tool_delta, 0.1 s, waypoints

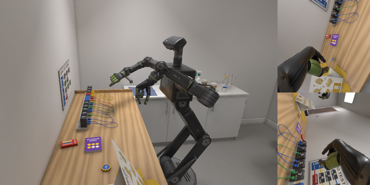R -223 535 1605, -73 56 -40, 11 -48 -87, 10, tips 15 29 124, 15 64 125, 6 44 74, -10 41 66, -21 39 59. L 34 446 1042, -3 90 -44, 96 -9 -26, 8, tips 16 -30 125, 15 -62 126, 6 -43 74, -10 -40 66, -21 -39 59. Base. Camera 781, 1 35 94, 100 -3 0

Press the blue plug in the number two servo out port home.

R527547584506507483501t500500500i500500500m500500500r500500500l501500500 L500500500500500500501t500500500i501500500m500500499r500500500l500500500 B500500500
